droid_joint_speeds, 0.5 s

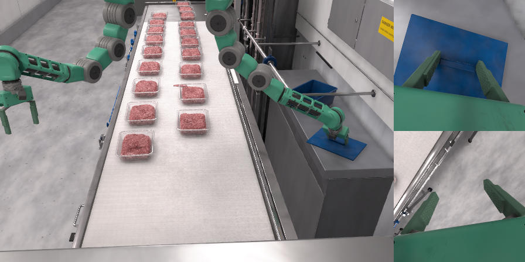R joints 19 33 25 62 129 148 -146, 601 -405 1303, 18 9 -98, 94 -32 14, 104. L joints 84 19 24 28 -19 -72 103, -73 841 972, -53 29 -80, 48 88 0, 79. Torso joints 581. Base. Camera 1580 470 2000, -82 -18 -54, -21 98 0

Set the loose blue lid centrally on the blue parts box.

[0.00, 0.00, 0.00, 0.00, 0.00, 0.00, 0.00, 0.00, 0.00, -0.29, 0.31, 0.25, 0.16, -0.18, -0.21, 0.33, 0.000, 0.000, 0.000, 0.000]
